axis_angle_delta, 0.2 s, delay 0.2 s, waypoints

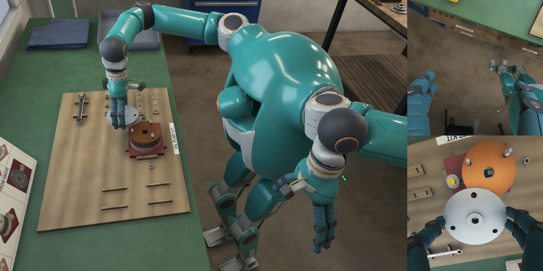R 452 -200 124, 0 0 -100, 40 91 0, 96, tips 0 -57 146, 12 56 147, -12 55 147. L 233 399 265, 1 0 -100, 0 -100 0, 126, tips 0 75 145, 12 -74 147, -12 -74 147. Base. Camera 602 619 822, -36 -62 -69, -90 43 7

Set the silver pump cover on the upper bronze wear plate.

right position: -2.3 2.2 0.0; rotation: 0.01 0.01 -1.00 17.6; gripper: 8.1; thumb: 0.0 3.4 -0.3; index: 0.0 -2.8 -0.1; middle: 0.0 -2.7 -0.1
left position: 0.0 0.1 -0.1; rotation: -0.30 0.95 0.09 0.6
base: 0.0 0.0 0.0
